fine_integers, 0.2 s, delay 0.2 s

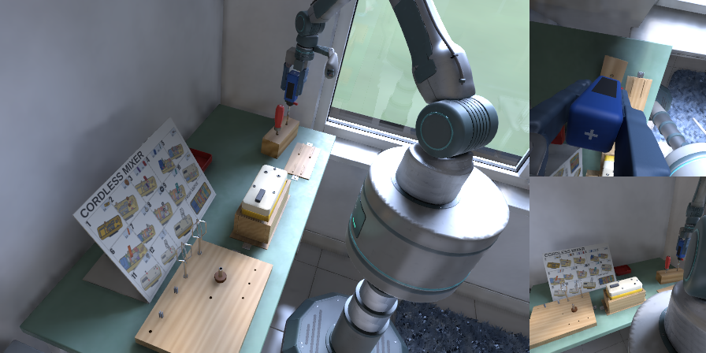R 414 -482 1003, 1 0 -100, -96 27 0, 41. Base. Camera 351 767 1661, 8 -75 -66, -97 -20 10
41443,-48228,100281,-18976,24950,-5,4096,0,0,0

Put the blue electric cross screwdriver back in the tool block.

41452,-48298,99878,-18972,24940,-33,3156,8,-10,1
